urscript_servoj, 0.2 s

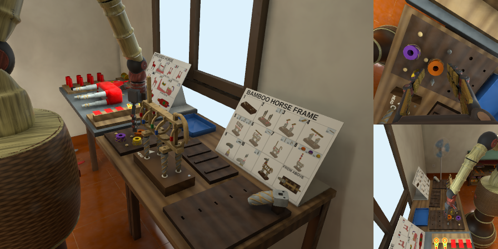R joints -27 27 41 85 0 26 85, 521 252 794, 0 0 -100, 85 53 0, 66. Torso joints 251. Base. Camera 109 -818 1320, 48 77 -42, 86 -52 2
servoj([-0.4734, 0.4740, 0.7163, 1.4877, 0.0025, 0.4619, 1.4778])
rq_move(128)
set_torso([0.251])
set_base([0.000, 0.000, 0.0000])

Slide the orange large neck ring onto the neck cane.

servoj([-0.4759, 0.5064, 0.7246, 1.4691, 0.0026, 0.4404, 1.4802])
set_base([0.000, 0.000, 0.0001])
